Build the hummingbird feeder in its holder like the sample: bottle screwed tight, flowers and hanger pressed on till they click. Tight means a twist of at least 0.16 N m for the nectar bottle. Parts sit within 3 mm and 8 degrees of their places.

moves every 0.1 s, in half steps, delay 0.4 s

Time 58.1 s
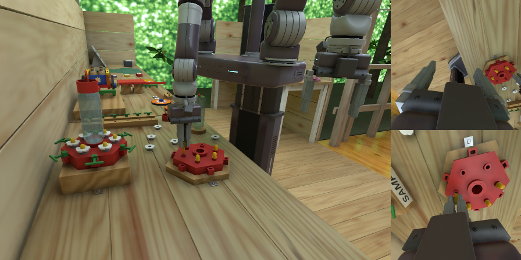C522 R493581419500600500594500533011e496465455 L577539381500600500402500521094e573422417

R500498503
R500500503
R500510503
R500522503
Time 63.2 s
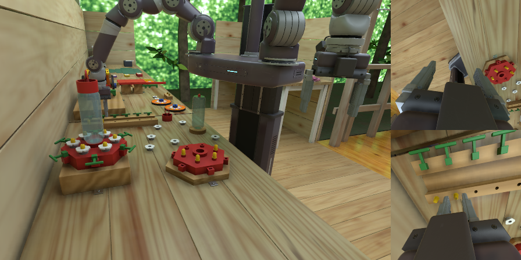C522 R395588502500600500594500533031e434474510 L576539381500600500402500521094e573422417

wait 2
R501510499
R502522496
R503528497
R501524499
R503514500
hold
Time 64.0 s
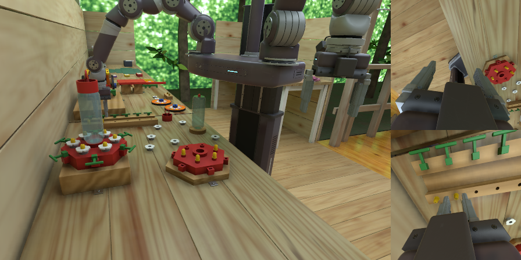C522 R395589502500600500594500533031e434474510 L576539381500600500402500521094e573422417

hold
R501498501500500500470
hold
hold
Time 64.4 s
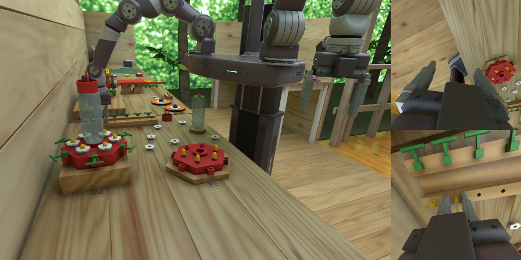C522 R395594502500600500594500533031e433479509 L576539381500600500402500521094e573422417

hold
hold
hold
R501488501
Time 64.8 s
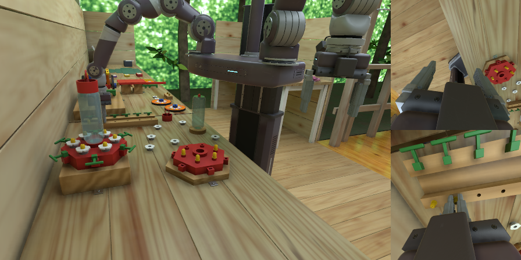C522 R395594502500600500594500533011e433479509 L576539381500600500402500521094e573422417

R501476501
R501462501
R504450499
R513440494
R528436486
R554444471500498500500
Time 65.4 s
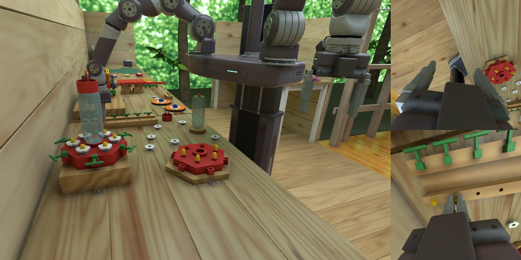C522 R395591502500600500594500533011e434477509 L576539381500600500402500521094e573422417

R578456458
R594472449500496497500
R600484446500496497500e550468463 Le501500499
R601494445499494499500
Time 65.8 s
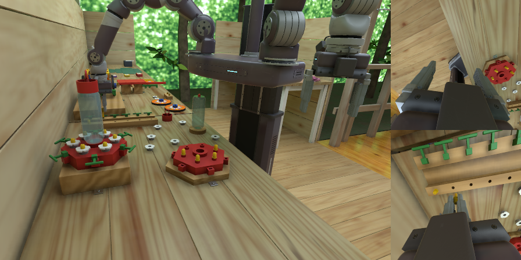C522 R399579500499600500594501533011e437466509 L576539381500600500402500521094e573422417

R601498445
R604500445499496499500
R604500445499494499500
R604500445499494499500
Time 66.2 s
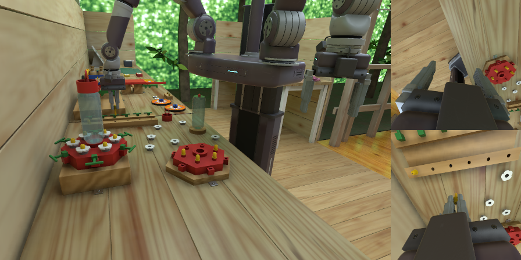C522 R417574489499600501594500535011e447456502 L576539381500600500402500521094e573422417

R603498444499494499500
R601498445
R601500445499496499500
R604502445500494497500
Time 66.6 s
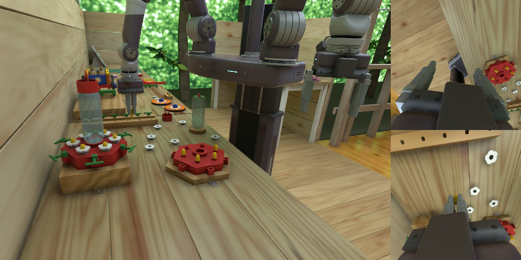C522 R438574477499600500592501539011e457452493 L576539381500600500402500521094e573422417

R603500444499494499500
R601498445499494499500
R602498447
R601500445497496497500
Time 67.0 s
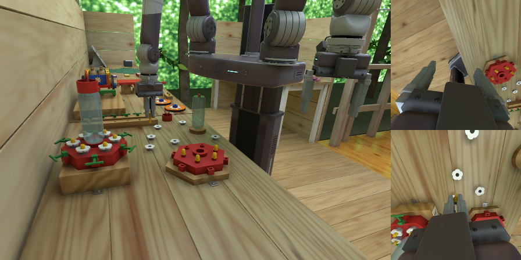C522 R459574466499600500591501542011e470450482 L577539381500600500402500521094e573422417

R603502444497496497500
R603504444499496499500
R600508446500496497500
R586514453
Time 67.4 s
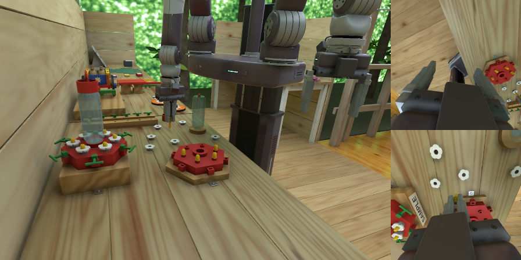C522 R480574454499600501589501545011e485449473 L577539381500600500402500521094e573422417

R569520463499498499500
R542524478
R522524491
R507516499
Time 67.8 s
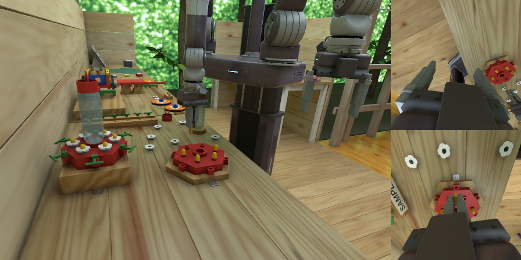C522 R500575443499600501588500548011e500451467 L577539381500600500402500521094e573422417

hold
hold
hold
hold
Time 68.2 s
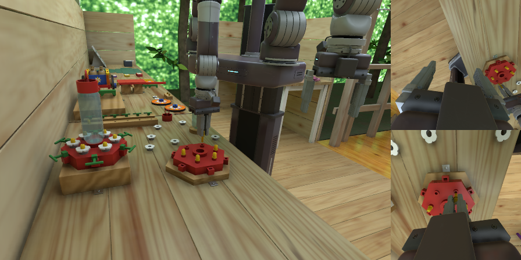C522 R508580439500600500588500548011e507457463 L577539381500600500402500521094e573422417

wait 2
R499504501
R499508501
R499514501
R500516503
R500510503
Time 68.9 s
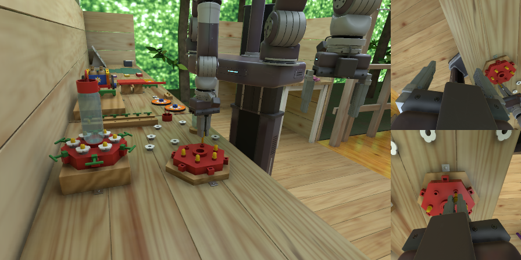C522 R508580439500600500588500548011e507457463 L577539381500600500402500521094e573422417

hold
hold
R500512503
R500524503
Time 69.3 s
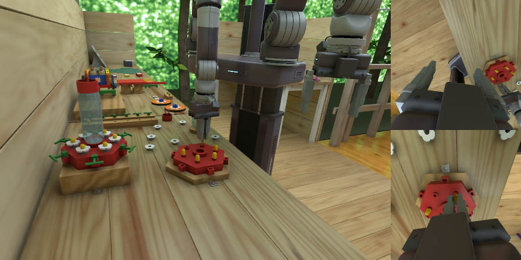C522 R508583439500600500588500548011e507460461 L577539381500600500402500521094e573422417

R500526503
R500520500
hold
R500502503
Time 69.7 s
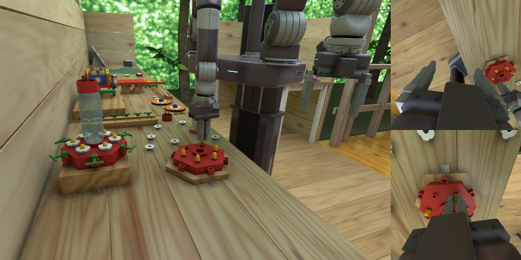C522 R508585439500600500588500548011e507461461 L577539381500600500402500521094e573422417

hold
hold
R500502503500500500512
hold
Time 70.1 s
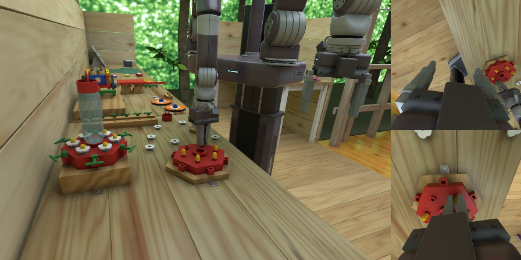C522 R508588438500600500588500548011e507464459 L577539381500600500402500521094e573422417

hold
hold
R500494503
R500488503
R500482503
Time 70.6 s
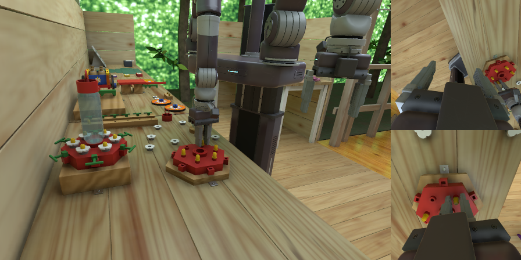C522 R508589438500600500588500548023e507465459 L577539381500600500402500521094e573422417

R499478501
R491474505
R479470513
R458472522500500500508
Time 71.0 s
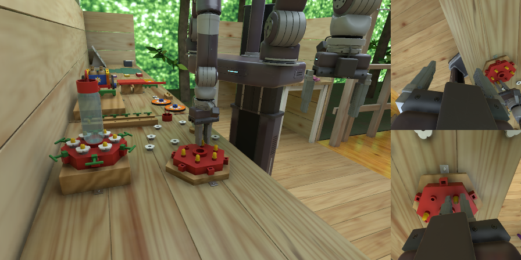C522 R508587438500600500588500548023e507464460 L577539381500600500402500521094e573422417

R433478533500502500500
R415486543
R404492548500504500500
R399496549
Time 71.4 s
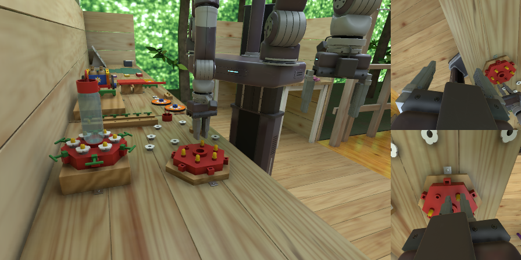C522 R505582440500600500588500548023e506459462 L577539381500600500402500521094e573422417

R398498551501504501500
R399500552501504501500
R398500551501504501500
R396500552501504501500
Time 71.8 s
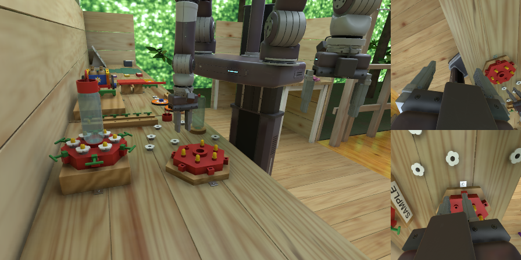C522 R487579448500600499589500546031e493455466 L577539381500600500402500521094e573422417

R396500552501504501500e432506550 Le501500499
R396498552500504500500
R398498551501506501500
R396500552500506503500
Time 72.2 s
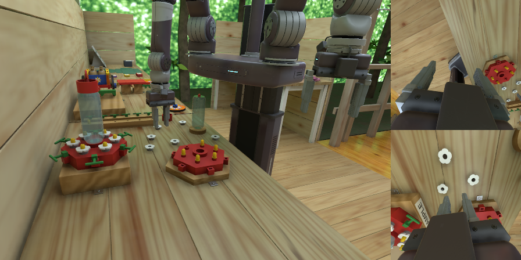C522 R466579458501600500590500544031e477454472 L577539381500600500402500521094e573422417

R395500550500504503500
R396500552501504501500
R396500552501504501500
R396500552501506501500
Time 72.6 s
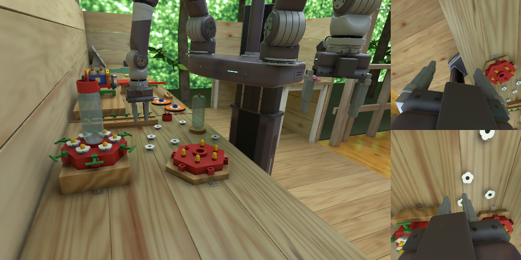C522 R445579468501600500591499541031e463456482 L577539381500600500402500521094e573422416

R398500551
R398500551501504501500
R395500550501504501500
R395502550501504501500
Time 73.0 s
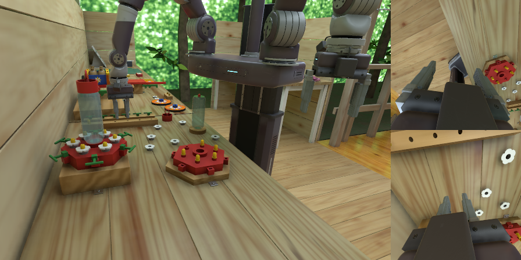C522 R424579478501600499593499538031e451459492 L576539381500600500402500521094e573422416

R398508551501504501500
R408516547
R420526539500502503500
R442532528500502503500
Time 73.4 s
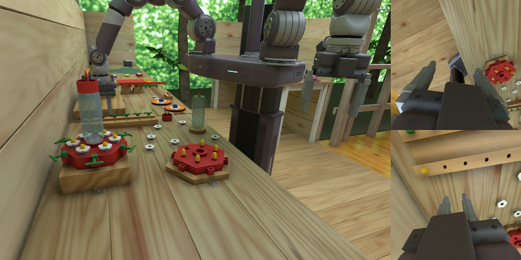C522 R402579488501600500594499535031e441465500 L576539381500600500402500521094e573422416

R469534514
R490526506
R499512501
hold
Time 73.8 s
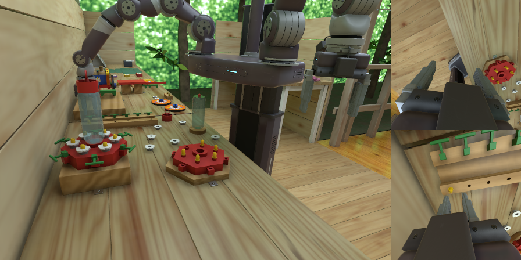C522 R384584497501600499594499533031e433476507 L576539381500600500402500521094e573422416

hold
hold
hold
hold
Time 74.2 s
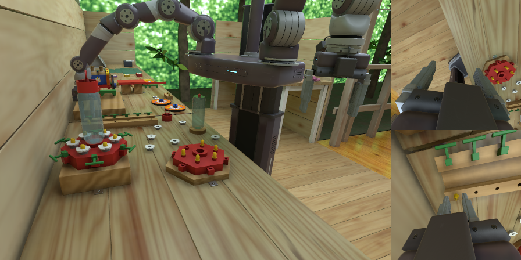C522 R381588498501600500594499533031e431483508 L576539381500600500402500521094e573422416

hold
R503510497
R503520495
R504526496
R503524500
R501514501
hold
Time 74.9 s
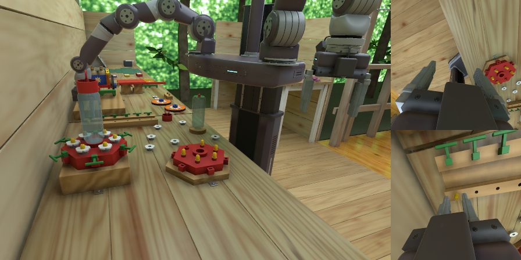C522 R382589498500600500594500533031e431484508 L576539381500600500402500521094e573422416

hold
R501496501501500501470
hold
hold
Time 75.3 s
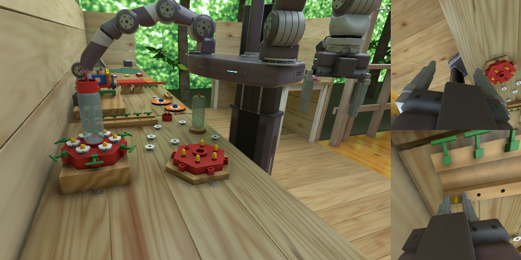C522 R382594497501600500594499533031e430488507 L576539381500600500402500521094e573422416

hold
hold
hold
R503488500
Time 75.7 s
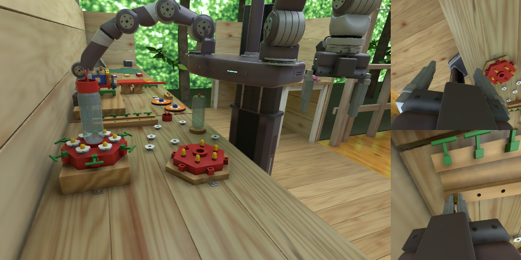C522 R382594497500600500594500533011e430488507 L576539381500600500402500521094e573422416

R503474500
R500460500
R503454500
R513452494
R532458485
R556466469
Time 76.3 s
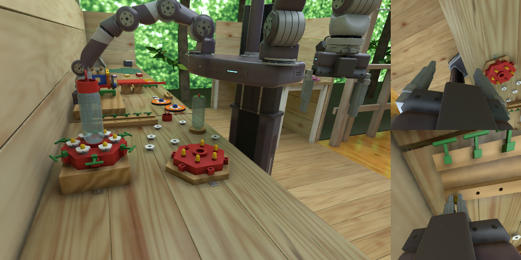C522 R382590497500600500594500533011e431485507 L576539381500600500402500521094e573422416

R578476458499500499500
R591484452
R598490448
R600496446
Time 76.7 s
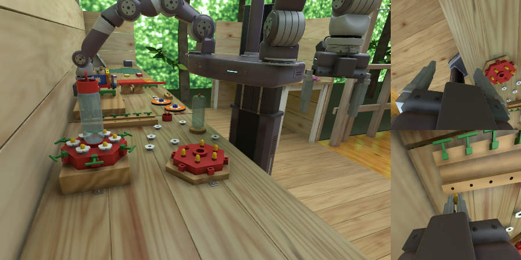C522 R386582495499600500594501533011e433476506 L576539381500600500402500521094e573422416

R598498445
R600498444
R601498445
R600500446
